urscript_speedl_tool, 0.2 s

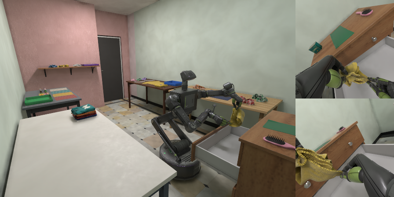R 766 607 1252, 90 32 -30, -31 -1 -95, 0, tips 15 42 126, 16 56 127, 7 43 67, -10 40 60, -21 40 54. L 812 465 1260, 1 100 -1, -61 1 79, 0, tips 5 -41 122, 17 -54 125, 7 -45 63, -10 -43 56, -22 -42 51. Base. Camera 1370, -1 27 96, 100 2 0

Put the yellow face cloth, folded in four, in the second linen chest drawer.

speedl(in_tool([0.007, 0.054, -0.030, 0.31, -0.23, -0.16]), a=5) # right
rq_move(255) # right
set_thumb([0.000, 0.000, 0.000]) # right
set_index([0.000, 0.000, 0.000]) # right
set_middle([0.000, 0.000, -0.009]) # right
set_ring([0.001, 0.005, -0.009]) # right
set_little([-0.002, 0.005, -0.006]) # right
speedl(in_tool([-0.025, -0.003, 0.027, 0.00, 0.12, -0.01]), a=5) # left
rq_move(255) # left
set_thumb([0.000, 0.000, 0.000]) # left
set_index([0.000, 0.000, 0.000]) # left
set_middle([0.000, 0.000, 0.000]) # left
set_ring([0.000, 0.000, 0.000]) # left
set_little([0.000, 0.000, 0.000]) # left
set_base([0.000, 0.000, 0.00])
